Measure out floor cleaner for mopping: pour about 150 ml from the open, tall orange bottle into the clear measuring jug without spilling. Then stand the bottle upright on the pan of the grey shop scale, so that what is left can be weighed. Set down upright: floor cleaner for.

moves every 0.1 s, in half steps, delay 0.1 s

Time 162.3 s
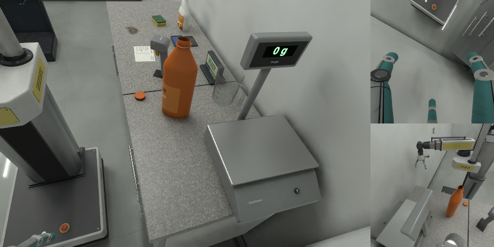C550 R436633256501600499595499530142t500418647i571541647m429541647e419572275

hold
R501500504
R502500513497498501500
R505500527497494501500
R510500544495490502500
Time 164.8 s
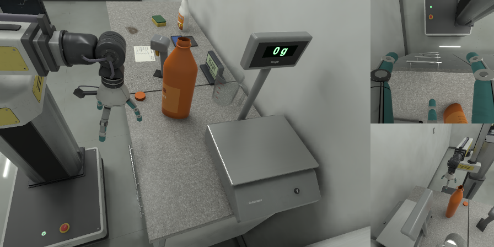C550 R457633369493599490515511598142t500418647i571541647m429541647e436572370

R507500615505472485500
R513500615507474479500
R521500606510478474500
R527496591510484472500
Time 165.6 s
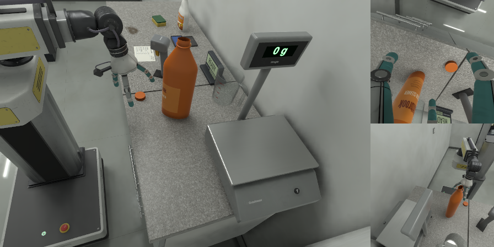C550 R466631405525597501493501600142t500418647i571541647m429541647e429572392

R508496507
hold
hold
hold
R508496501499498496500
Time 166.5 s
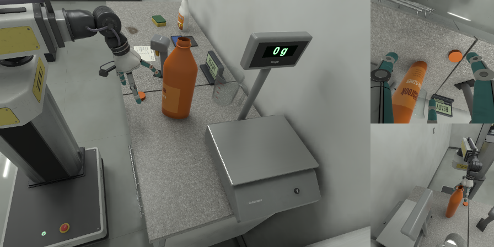C550 R474628406539592503493500600142t500418647i571541647m429541647e428572392

R568464507504500461500
R566456507504500459500
R564450506504500459500
R560446505502500458500
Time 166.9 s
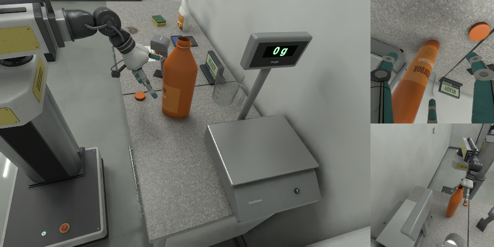C550 R487621407559580505493500600142t500418647i571541647m429541647e428572392

R557442506502502458500
R552438504504502459500
R550434503504502459500
R545430499502500458500
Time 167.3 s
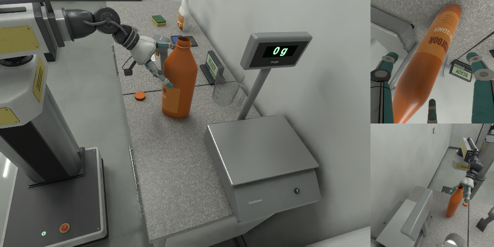C550 R500607408582557505494500600142t500418647i571541647m429541647e428572393

R539430499504500461500
R530438500503500467500
R522448499501502473500
R513462500500502481500
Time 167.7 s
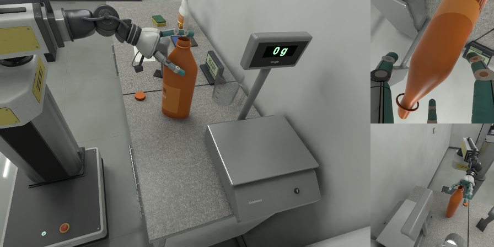C550 R507594408593536506494500600142t500418647i571541647m429541647e428572393

R506476500500500487500
R504488499500500494500
hold
R500498500
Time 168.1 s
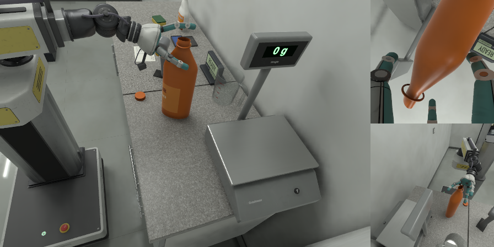C550 R508591408595531506494500600142t500418647i571541647m429541647e428572393

hold
hold
R500506500
R500516500e500516500
R500530500e500530500
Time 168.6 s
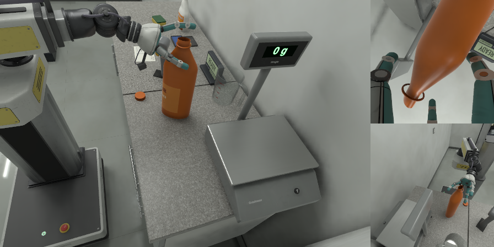C550 R508591408595531505494500600142t500418647i571541647m429541647e428573393

R500542500e500540500
R500552500e501546498
R500560500e503548499
R500558500e503546499
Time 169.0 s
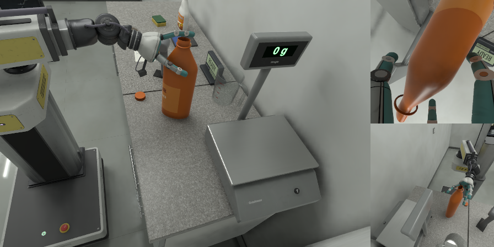C550 R508600408595532505494500600142t500418647i571541647m429541647e428582393

R500552500e501546498
R500552500e501546498
R498552499e500546500
R498554499e500546500
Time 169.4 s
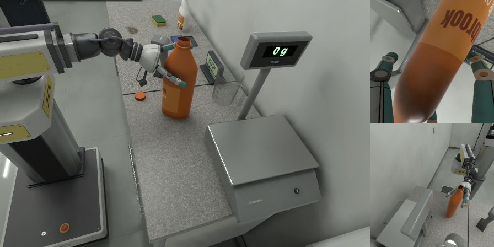C550 R508611408594532505494500600142t500418647i571541647m429541647e428592393

R500552500e500546500
R500552500e502546501
R500552500e501546498
R500552500e500546500
